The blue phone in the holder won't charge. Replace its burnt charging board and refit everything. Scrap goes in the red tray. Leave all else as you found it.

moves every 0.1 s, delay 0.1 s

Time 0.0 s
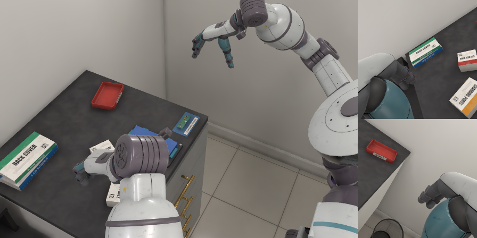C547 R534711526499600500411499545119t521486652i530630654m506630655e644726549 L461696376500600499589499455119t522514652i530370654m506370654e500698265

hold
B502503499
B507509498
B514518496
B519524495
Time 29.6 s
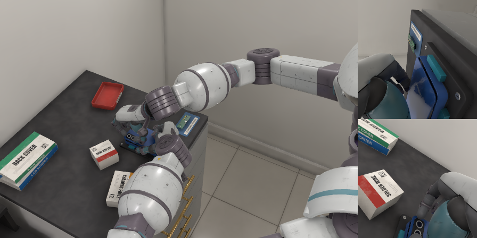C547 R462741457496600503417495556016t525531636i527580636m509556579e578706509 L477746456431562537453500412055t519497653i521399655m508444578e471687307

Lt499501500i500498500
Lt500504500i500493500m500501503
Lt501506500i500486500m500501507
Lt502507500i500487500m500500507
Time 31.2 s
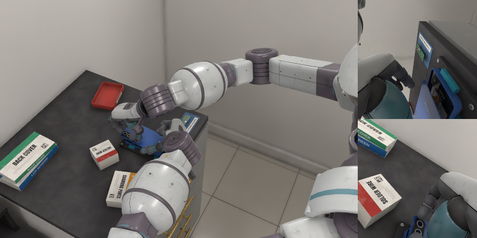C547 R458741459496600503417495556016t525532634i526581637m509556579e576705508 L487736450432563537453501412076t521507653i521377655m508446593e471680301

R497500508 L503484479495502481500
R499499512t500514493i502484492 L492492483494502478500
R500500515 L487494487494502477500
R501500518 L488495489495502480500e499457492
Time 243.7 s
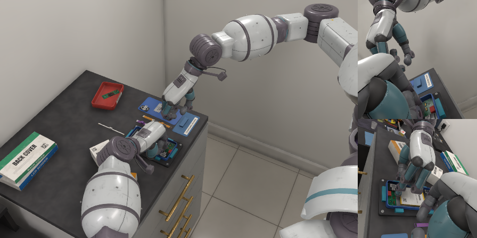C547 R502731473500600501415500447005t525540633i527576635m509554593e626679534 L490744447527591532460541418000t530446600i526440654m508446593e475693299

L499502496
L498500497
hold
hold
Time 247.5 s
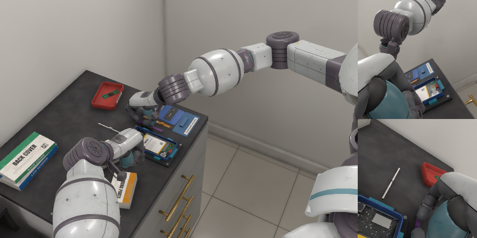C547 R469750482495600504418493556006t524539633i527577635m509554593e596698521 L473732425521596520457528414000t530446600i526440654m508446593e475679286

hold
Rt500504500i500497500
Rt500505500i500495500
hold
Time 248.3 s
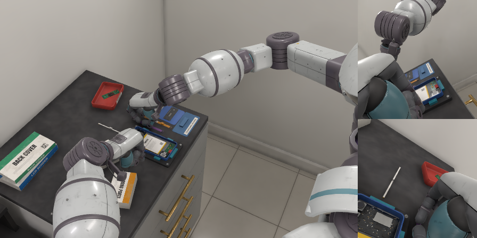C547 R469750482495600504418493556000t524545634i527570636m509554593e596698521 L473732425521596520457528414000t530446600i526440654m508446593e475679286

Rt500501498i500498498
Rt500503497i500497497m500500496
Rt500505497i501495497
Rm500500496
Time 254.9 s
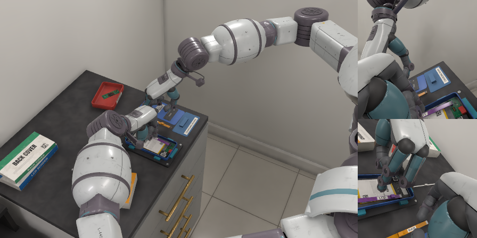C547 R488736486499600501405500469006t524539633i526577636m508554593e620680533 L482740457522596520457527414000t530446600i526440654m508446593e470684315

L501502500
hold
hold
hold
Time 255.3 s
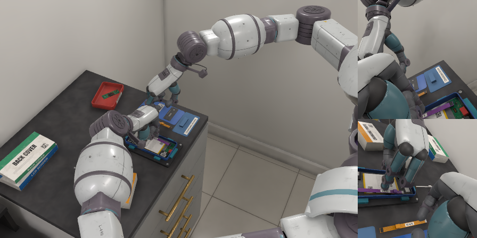C547 R488736487500600501407500463006t524539633i526577636m508554593e620680533 L482741458522596520457528414000t530446600i526440654m508446593e470685315

hold
hold
R501501501
hold
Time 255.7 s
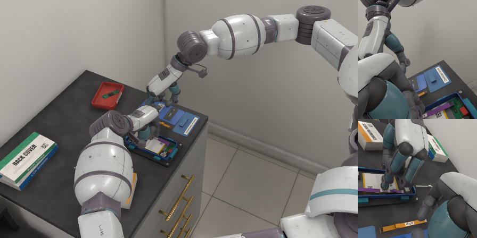C547 R489736487500600501407500463006t524539633i526577636m508554593e620680533 L482741458522596520457528414000t530446600i526440654m508446593e470685315

hold
hold
R496502492500510500500 L497496488
R492504483500521501500 L495493474501500499500
R490504477501525502500 L495494461506499497500e508506457
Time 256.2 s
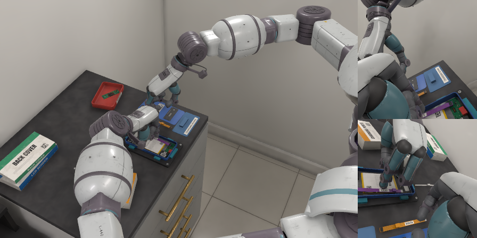C547 R488737486500600500404500473006t524539633i526577636m508554593e619681533 L482740454521596520457528414000t530446600i526440654m508446593e470685310

R489503475501527503500 L495497455510499495500e514514448
R489504475501528503500 L495498458510499495500
R490506476501528502500 L497500468508500495500
R489506478501528502500e466518486 L498501483504500497500
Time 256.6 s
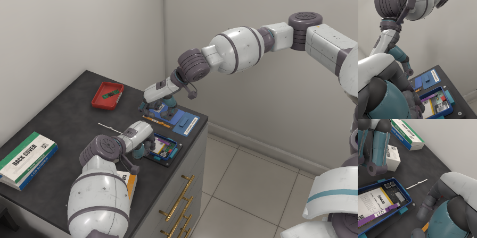C547 R483738475497600502401497513006t524539633i526577636m508554593e609688529 L480738437526591533460541418000t530446600i526440654m508446593e477691290

R489505478501528502500e462518483
R489505478501528502500e459519480 L500500501
R490507478501526502500e460519479
R493508485501517501500
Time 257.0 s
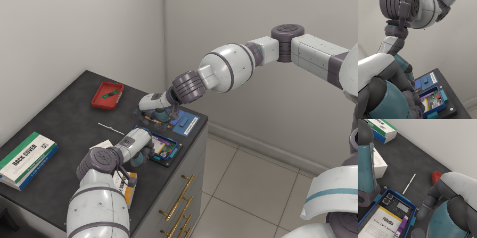C547 R479741467495600503415494552006t524539633i526577636m508554593e593696521 L480738435528590534461543419000t530446600i526440654m508446593e477692288

R497508493
R500505499501502500500
R501502500
hold
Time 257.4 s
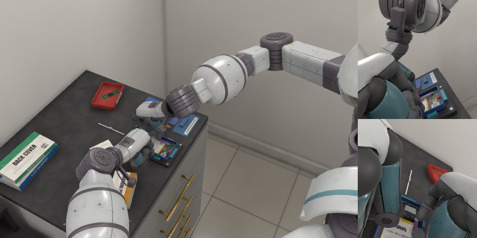C547 R477743464495600504421493561006t524539633i526577636m508554593e590698519 L480738434528590534461543419000t530446600i526440654m508446593e477692288

hold
hold
hold
R500499500
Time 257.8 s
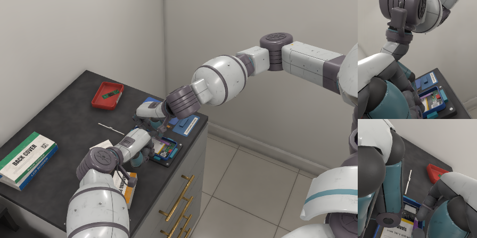C547 R477744464495600505421493561006t524539633i526577636m508554593e590698519 L480738435528590534461543419000t530446600i526440654m508446593e477692288

hold
hold
hold
R499503499
R499506499
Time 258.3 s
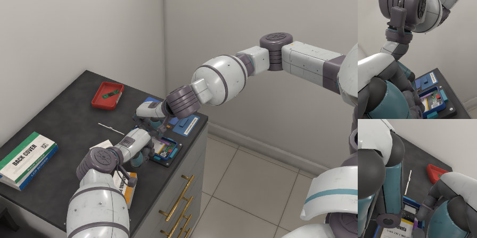C547 R477743464495600505421493561006t524539633i526577636m508554593e590698519 L480738435528590534461543419000t530446600i526440654m508446593e477692288

R499507499
R499506500
R500504500
hold
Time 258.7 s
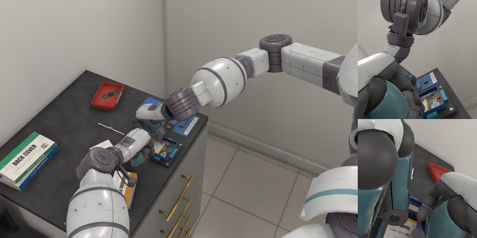C547 R477746463495600505421493561006t524539633i526577636m508554593e590700518 L480738435528590534461543419000t530446600i526440654m508446593e477692288

hold
hold
Rt500502500i500498500
Rt500505500i501495500
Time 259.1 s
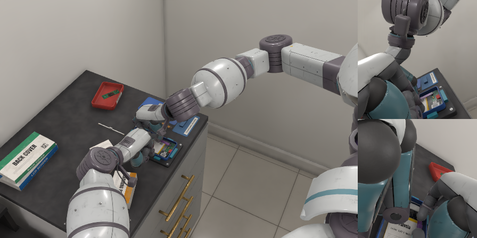C547 R477746463495600505421493561006t524539633i526577636m508554593e590700518 L480738435528590534461543419000t530446600i526440654m508446593e477692288

Ri501495500
Rt500504500i501494500
Rt500503500i501495500
Rt500503500i501495500
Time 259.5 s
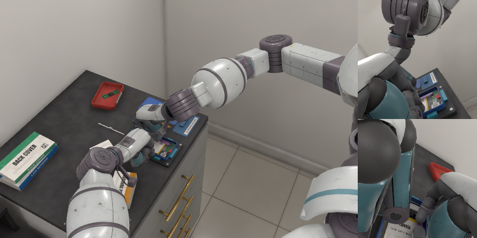C547 R477746463495600505421493561000t524544633i527571636m508554593e590700518 L480738435528590534461543419000t530446600i526440654m508446593e477692288

Rt500499500i500500499
Rt500501498i500498498
Rt500503498i500496497m500500497
Rt501505497i501494497m500499496
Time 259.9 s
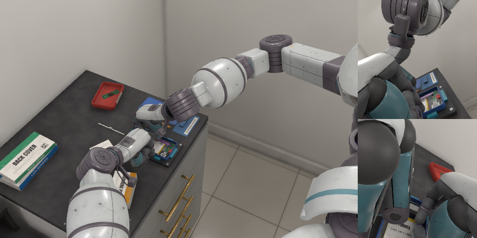C547 R477746463495600505421493561000t524544633i528570636m508554593e590700518 L480738435528590534461543419000t530446600i526440654m508446593e477692288

hold
Rm500500496
Rm500500496
Rt500505498m500500496
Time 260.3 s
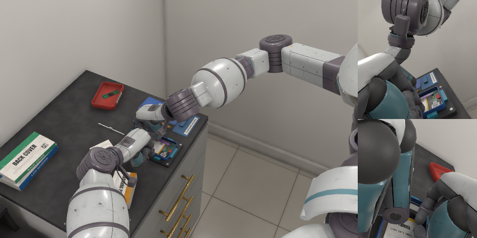C547 R477746463495600505421493561000t524545633i528570635m508554588e590700518 L480738435528590534461543419000t530446600i526440654m508446593e477692288

Rm500500496
hold
R500499500m500500496
R500498500500499500500
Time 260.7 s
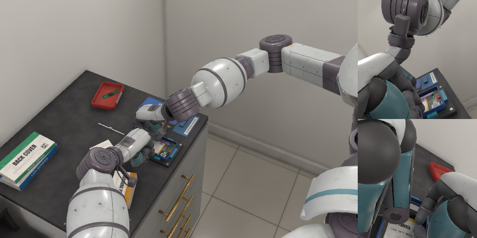C547 R477746463495600505421493561000t524545633i528570636m508554583e590700518 L480738435528590534461543419000t530446600i526440654m508446593e477692288

R500498499500497500500m500501497
R499498498500495500500
R499499499500496500500
hold
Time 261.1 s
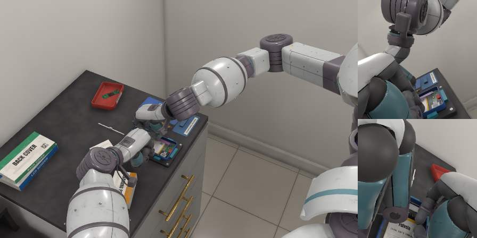C547 R476746463495600505418493557000t524545633i528569636m508555579e591699519 L480738435528590534461543419000t530446600i526440654m508446593e477692288

hold
hold
R500501500500501500500
R500502499
R500502499500501500500
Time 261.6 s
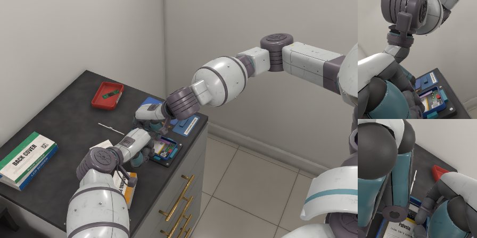C547 R476746463495600505419493558000t524545633i528569636m508555579e591699519 L480738435528590534461543419000t530446600i526440654m508446593e477692288

R500501500
hold
hold
Rt500502499i500497499
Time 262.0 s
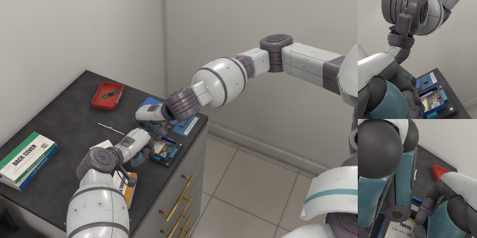C547 R476746463495600505419493558000t524545633i528570636m508555579e590700519 L480738435528590534461543419000t530446600i526440654m508446593e477692288

Rt499500500i500499500
Rt500499500i500501500
hold
Rt500498500i500502500
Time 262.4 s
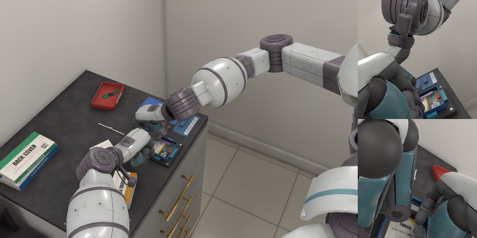C547 R476746463495600505419493558000t524544633i528570636m508555579e590700519 L480738435528590534461543419000t530446600i526440654m508446593e477692288

Rt500496500i499505500m500499505
Rt500495500i499507500m500499508
Rt500497500m500499509
Rm500500508
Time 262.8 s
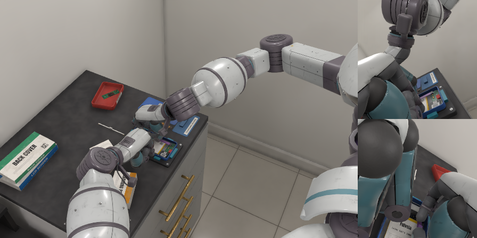C547 R476746463495600505419493558005t524540633i527576636m508554586e591700519 L480738435528590534461543419000t530446600i526440654m508446593e477692288

hold
Rm500501503
hold
Rm500500501
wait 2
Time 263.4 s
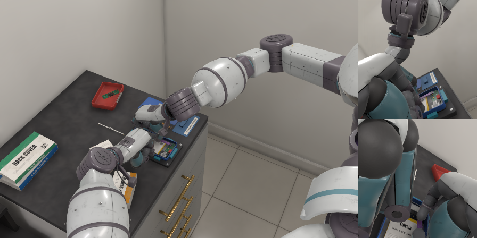C547 R476746463495600505419493558006t524539633i527578636m508554593e590700519 L480738435528590534461543419000t530446600i526440654m508446593e477692288

R501489501500498500500
R502480504500495500500 L500500501
R505481512500487499500e518481515 L501499509499500501500
R509490519499479498500e532478520 L503500520497500501500
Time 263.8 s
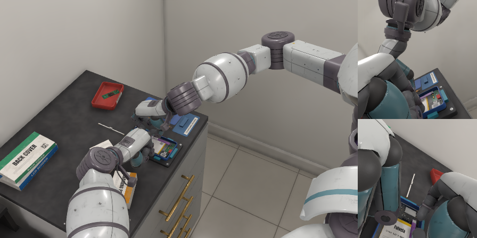C547 R477740465495600505413493550006t524539633i527578636m508554593e594695522 L480738436528590534461543419000t530446600i526440654m508446593e477691290

R512494524499474498500e539478521 L505499533495501502500
R512496525499473498500 L506500540494501503500
R512497525498473498500 L505501542494500504500e487487544
R511496524498472498500 L504503537494500504500e490486542
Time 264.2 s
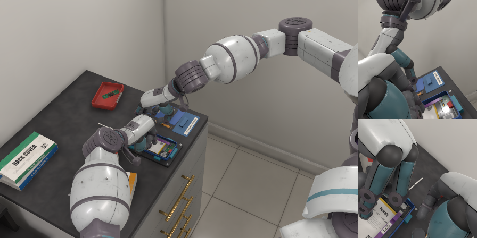C547 R483738475497600503401497512006t524539633i527578636m508554593e609686530 L482738452525593526459535416000t530446600i526440654m508446593e472688307

R511496524499472498500 L503509523e496496527
R511496524499474498500 L501516509499500501500e500505511
R509496521499476499500 L500517500
R507496517499480499500 L500513499
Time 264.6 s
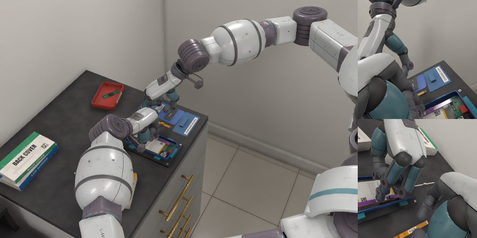C547 R487737483499600502403500477006t524539633i527578636m508554593e617681533 L483743458523595523458531415000t530446600i526440654m508446593e471687314

R504498510499488499500 L500513500
L500516500
L500520499
L500522499i499498501
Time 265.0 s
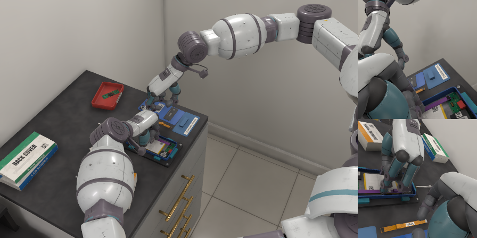C547 R489735487500600501407500463006t524539633i527578636m508554593e620679533 L483745458523594524458532415000t530446600i526441653m508446593e471690315

R498501502 L500514499
L500503500e499495499
L500493500e497490499
L500485500i499500500e497489499
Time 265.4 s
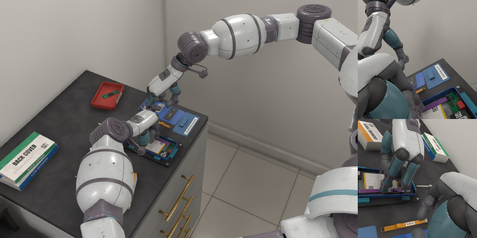C547 R488736487500600501407500463006t524539633i527578636m508554593e620679533 L482744458523595523458531415000t530446600i526439654m508446593e471688314

L501487500i500501500
hold
hold
hold
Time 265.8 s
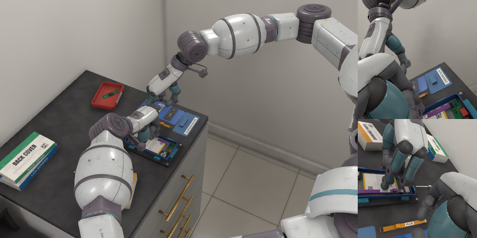C547 R489735487500600501407500463006t524539633i527578636m508554593e620679533 L483740458523595523458531415000t530445600i526440654m508446593e470686314

L499500500i500501500
hold
R494501498500504500500t501498500i500501499 L500497494i500501500
R484502495500510501500 L499492485
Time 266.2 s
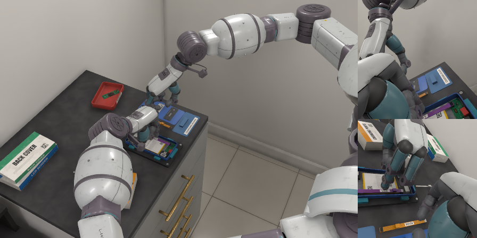C547 R488736487500600501406500465006t524539633i527578636m508554593e619679533 L483740457523595523458531415000t530445600i526440654m508446593e470686313

R472504491500517501500 L497490474501500499500
R461505487500523501500 L496492463503500498500e507501461
R454506485501527502500 L496496455506500497500e511505452
R451505485501528502500 L496497452507499496500e515508448
